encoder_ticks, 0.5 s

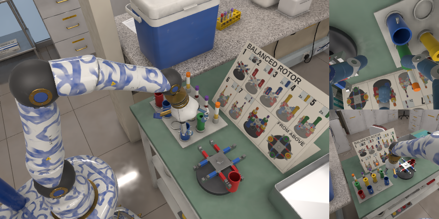R joints 27 10 1 113 -1 38 -39, 480 -203 1027, 29 -15 -95, 93 27 25, 56, tips 0 -36 147, 31 18 147, -31 18 147. Torso joints 522. Camera 8 -484 1741, 50 43 -76, 59 -81 -7
2350,2158,2059,3333,2037,2484,1600,56,0,-36,147,31,18,147,-31,18,147,522

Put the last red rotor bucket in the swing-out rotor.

2230,2196,2110,3293,2024,2510,1768,56,0,-36,147,32,19,147,-31,18,147,522
